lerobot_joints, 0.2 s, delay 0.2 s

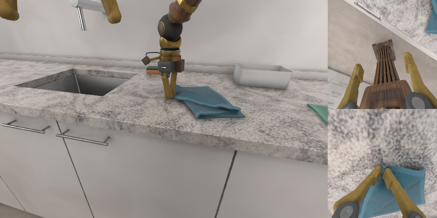R joints 112 17 13 64 -27 -49 -24, 591 -329 1002, 2 -4 -100, 51 -86 5, 5. L joints 122 2 75 83 123 82 -105, 426 -59 1226, 0 0 -100, 0 -100 0, 100. Torso joints 534. Camera 169 -47 1205, 76 -46 -47, -52 -86 1
{"right_j1.pos": 111.6, "right_j2.pos": 17.1, "right_j3.pos": 12.8, "right_j4.pos": 63.7, "right_j5.pos": -27.3, "right_j6.pos": -48.7, "right_j7.pos": -24.2, "right_grip.pos": 5, "left_j1.pos": 121.9, "left_j2.pos": 1.8, "left_j3.pos": 75.1, "left_j4.pos": 82.9, "left_j5.pos": 122.7, "left_j6.pos": 82.1, "left_j7.pos": -105.3, "left_grip.pos": 100, "t1.pos": 533.7}

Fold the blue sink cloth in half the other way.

{"right_j1.pos": 113.5, "right_j2.pos": 18.0, "right_j3.pos": 12.1, "right_j4.pos": 65.2, "right_j5.pos": -26.4, "right_j6.pos": -48.2, "right_j7.pos": -21.8, "right_grip.pos": 0, "left_j1.pos": 121.9, "left_j2.pos": 1.7, "left_j3.pos": 75.1, "left_j4.pos": 82.9, "left_j5.pos": 122.8, "left_j6.pos": 82.1, "left_j7.pos": -105.3, "left_grip.pos": 100, "t1.pos": 533.7}
